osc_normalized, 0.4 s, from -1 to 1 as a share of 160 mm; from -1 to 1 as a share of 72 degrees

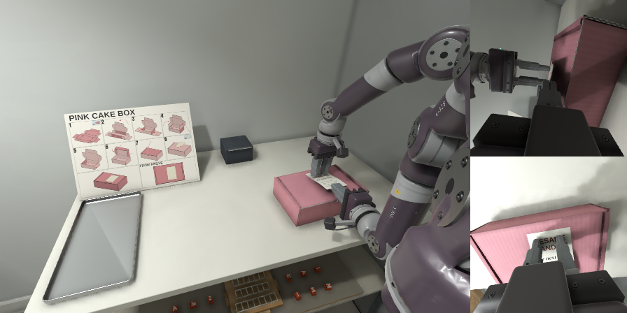R 562 -31 953, 3 1 -100, 5 -100 -1, 28. L 469 -33 955, 98 -15 -12, -12 2 -99, 0. Base. Camera 15 412 1418, 82 -22 -53, -26 -96 -1

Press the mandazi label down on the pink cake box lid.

[-0.002, 0.002, -0.039, 0.000, 0.000, 0.000, 0.41, -0.006, 0.000, 0.000, 0.000, 0.000, 0.000, 0.68, 0.000, 0.000, 0.000]
